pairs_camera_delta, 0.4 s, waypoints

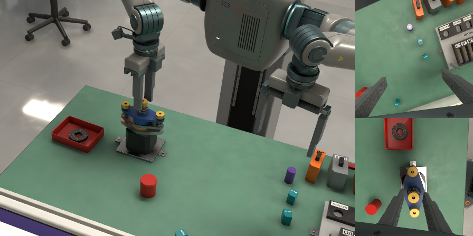R -97 -48 1470, -8 78 62, 52 -50 69, 42. L 257 50 1243, -8 78 62, 83 40 -40, 128. Camera 1051, 8 -78 -62

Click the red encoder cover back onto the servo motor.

R: position x=+1 y=-9 z=-9 rotation rx=+0.0 ry=+0.1 rz=+0.1 | L: position x=+0 y=+0 z=+0 rotation rx=+0.0 ry=+0.0 rz=-0.1
